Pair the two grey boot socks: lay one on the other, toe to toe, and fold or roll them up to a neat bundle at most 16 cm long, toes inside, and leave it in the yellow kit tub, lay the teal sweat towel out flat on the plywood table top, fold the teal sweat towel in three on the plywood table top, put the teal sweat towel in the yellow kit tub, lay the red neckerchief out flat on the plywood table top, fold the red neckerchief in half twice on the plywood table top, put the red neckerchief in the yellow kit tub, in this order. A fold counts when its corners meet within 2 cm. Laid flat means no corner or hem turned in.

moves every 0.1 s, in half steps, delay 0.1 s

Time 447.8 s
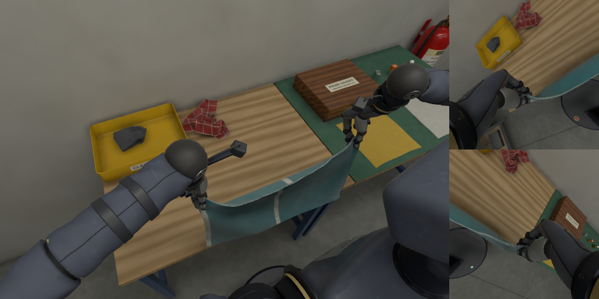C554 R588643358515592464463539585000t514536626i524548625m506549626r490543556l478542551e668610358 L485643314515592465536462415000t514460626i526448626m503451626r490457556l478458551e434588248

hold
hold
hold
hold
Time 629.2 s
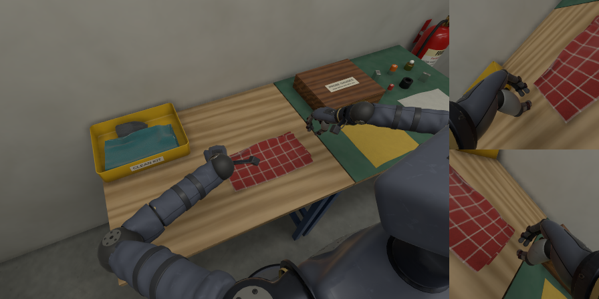C554 R585698414494599509442489581011t515535624i523562625m506560625r490540566l479539559e671631354 L496698376497599511521511403015t515467624i523438625m506437625r490460566l479460559e445647290

R449536506512530509500t500497501m500501501r500500501l500500501 L531538539514470503500t501491498i500504499m500504499r500500497l500500498
R453538505510526509500l500500501 L529540538512474503500t501487496i499506498m500506497
R460544504509518504500 L525546533510480502500t500504501i500498500m500499500r500500502l500501501
R466548504506510501500e462538513 L520548528i501497502m500497502r500500502l500500502
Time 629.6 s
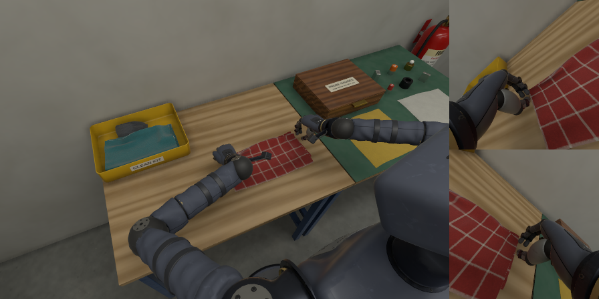C554 R575707416491598518458480589013t515532624i524561625m506561626r490540566l479539560e663643358 L502706385492598518539520410003t516459622i523441624m506442623r490460564l479461558e456656299

R476544504 L513544520502496500500t499509503i501497502r500500502l500500502
R484538504 L507538512
R491530502 L505528505
R497516505 L500516502
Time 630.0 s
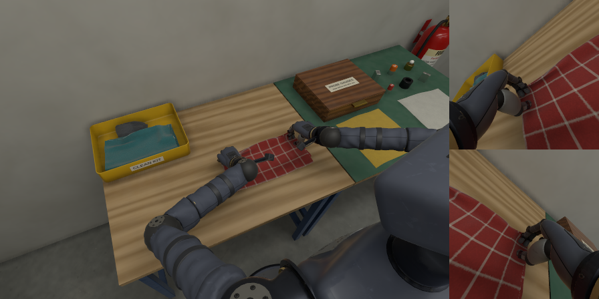C554 R571715417492598519460479589013t515533624i524561625m506561626r490540566l479539560e657648359 L504715388492598519541520411015t515468625i524438626m506438625r490460566l479461560e461659300

R498508510 L500508502
R496508516 L497506503
R495506521t500499500 L497506505
R494506523 L496506507
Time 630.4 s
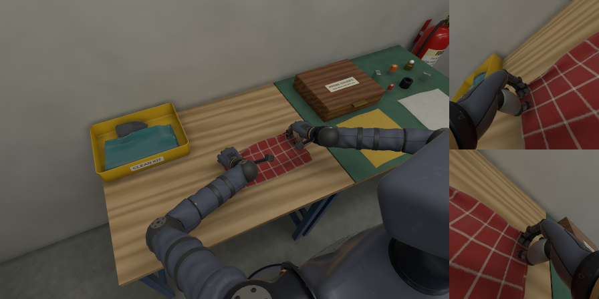C554 R570715419492598519460479589013t515533624i524561625m506561626r490540566l479539560e656648360 L504715388492598519540521411015t515468624i524438626m506438625r490460566l479461560e461660300

R495506519 L499506506
R496506516t500497500i500501500m500501499 L499506504
R497506512498500500500t500495501i500503501m500503500 L497506505498500500500t501503500i500498500m500498500
R498506510494500499500t500496501i500502500m500502500 L496506507494500499500t502501500i500500499m500499500
